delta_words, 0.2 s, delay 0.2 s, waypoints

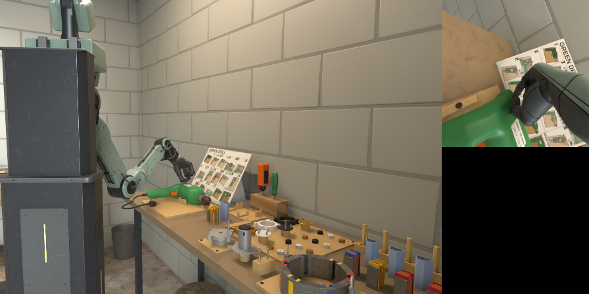R -183 344 1652, 35 93 -10, 42 -6 90, 0, tips 22 46 128, 25 65 130, 8 53 83, -14 49 74. Base. Camera 431, 0 9 100, 100 -1 0

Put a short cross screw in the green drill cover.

R right 0 open 7t500491501i498511501m499500507r500499506 B500500500
